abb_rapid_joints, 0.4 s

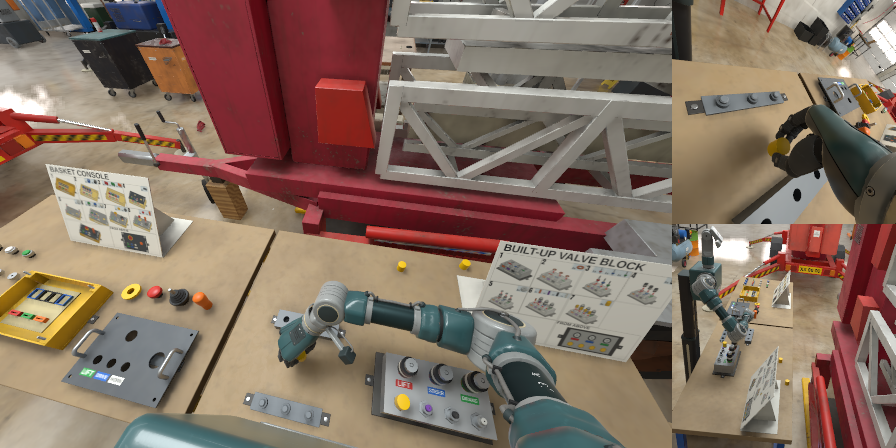R joints 44 19 -90 106 71 -61 -50, 238 132 56, 1 1 -100, -64 77 0, 19, tips 16 29 124, 24 64 125, 6 64 125, -10 41 61, -21 40 56. Torso joints 863. Base. Camera 130 14 732, 64 13 -76, 19 -98 0
MoveAbsJ [44.3,19.2,-90.4,106.2,71.0,-60.8,-49.6], vmax, fine, tool0;
g_MoveTo 19.4;
Set_thumb [15.7,29.4,124.2];
Set_index [24.0,64.0,125.3];
Set_middle [5.5,63.5,125.4];
Set_ring [-9.7,40.6,61.4];
Set_little [-21.0,40.4,55.6];
Set_torso [863.3];
Set_base [0.0,0.0,0.0];

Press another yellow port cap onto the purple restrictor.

MoveAbsJ [47.7,35.7,-88.8,124.4,75.0,-63.5,-49.7], vmax, fine, tool0;
g_MoveTo 4.4;
Set_thumb [17.3,49.0,118.0];
Set_index [22.7,54.3,122.1];
Set_middle [5.4,53.8,121.6];
Set_ring [-9.6,41.5,57.2];
Set_little [-21.1,40.8,53.2];
Set_base [0.1,0.0,0.0];
